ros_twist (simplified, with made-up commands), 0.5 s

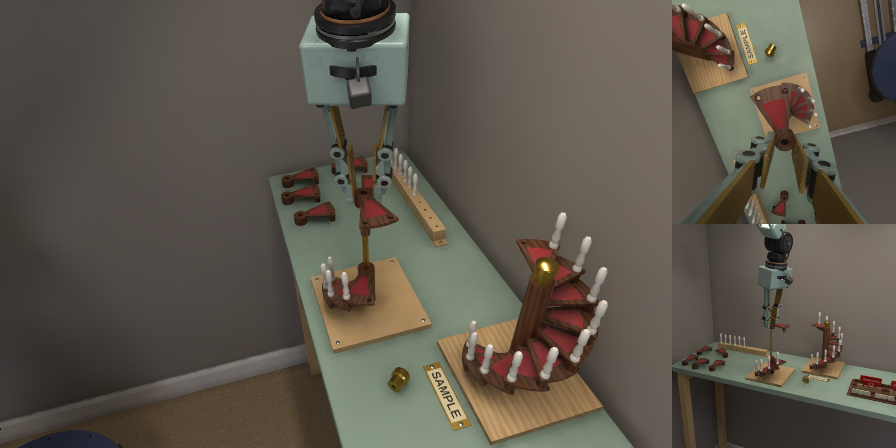R 867 -70 259, 6 12 -99, -91 42 0, 27. Base. Camera 696 -617 652, 17 76 -63, 96 -27 -7

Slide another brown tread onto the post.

twist: {linear: {x: 0.000, y: 0.000, z: -0.026}, angular: {x: 0.00, y: 0.00, z: 0.00}}
gripper: {position: 0.000}
cmd_vel: {linear: {x: 0.000, y: 0.000}, angular: {z: 0.000}}
